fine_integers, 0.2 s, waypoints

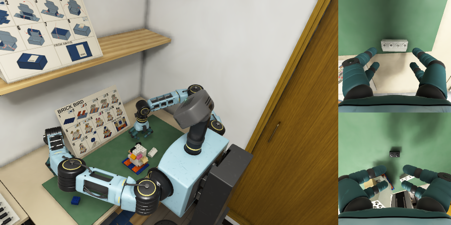R 458 -157 94, 0 0 -100, -39 -92 0, 28, tips 19 -22 109, 19 22 109, -19 21 109, -19 -22 109. L 611 257 59, 0 0 -100, 5 100 0, 72, tips 18 44 131, 19 -44 131, -19 -44 131, -19 44 131. Base. Camera -180 582 1027, 43 -68 -59, -78 -61 14
45802,-15677,9447,-30768,6221,28,2762,1851,-2179,10884,1857,2204,10899,-1857,2147,10901,-1857,-2152,10883,61124,25693,5860,784,31384,-25,7235,1839,4426,13130,1857,-4429,13108,-1857,-4389,13094,-1857,4411,13110,0,0,0

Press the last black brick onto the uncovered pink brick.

45802,-15677,5947,-30777,6177,39,2767,1851,-2183,10878,1857,2179,10882,-1857,2174,10914,-1857,-2122,10841,61119,25755,5849,651,31416,-13,7272,1841,4400,13095,1857,-4466,13107,-1857,-4397,13057,-1857,4418,13072,5,53,5
